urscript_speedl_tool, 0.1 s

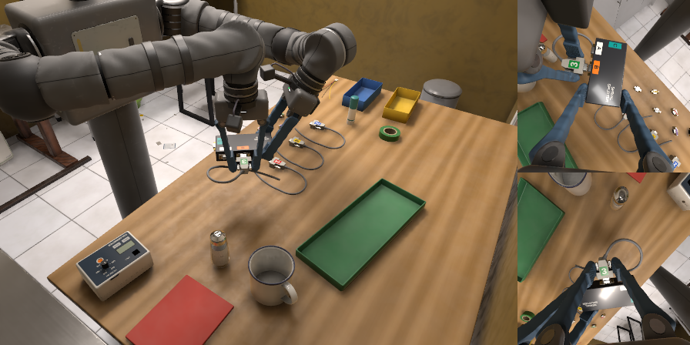R -32 495 623, 1 100 0, -100 1 -7, 31. L 15 495 698, -50 87 -4, -8 0 100, 64. Camera 657, 0 64 77, 100 0 0

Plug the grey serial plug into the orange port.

speedl(in_tool([-0.017, -0.002, 0.000, 0.00, 0.00, 0.00]), a=5) # right
rq_move(254) # right
speedl(in_tool([0.002, -0.009, -0.002, 0.08, -0.01, -0.05]), a=5) # left
rq_move(144) # left
